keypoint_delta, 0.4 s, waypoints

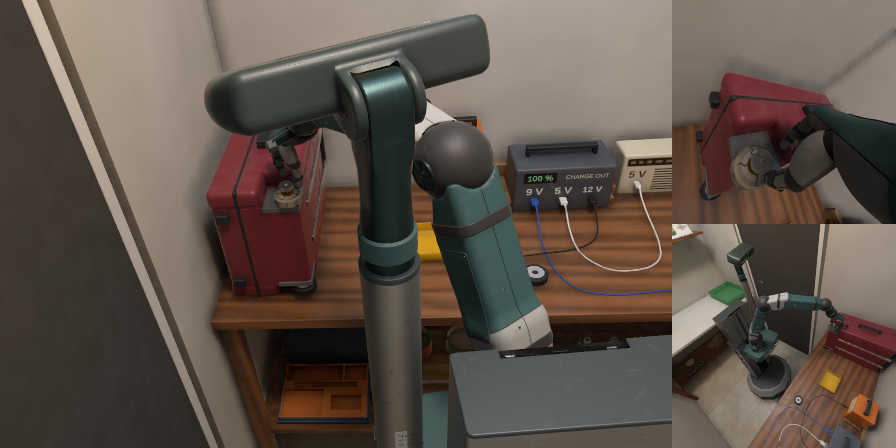R -160 637 999, 0 100 -1, -54 1 84, 25, tips 14 19 125, 16 73 125, 6 44 74. Base. Camera 1643, -6 61 79, 99 10 0

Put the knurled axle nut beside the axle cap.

R496497473499500505502500496t500503500i500500500m500500500
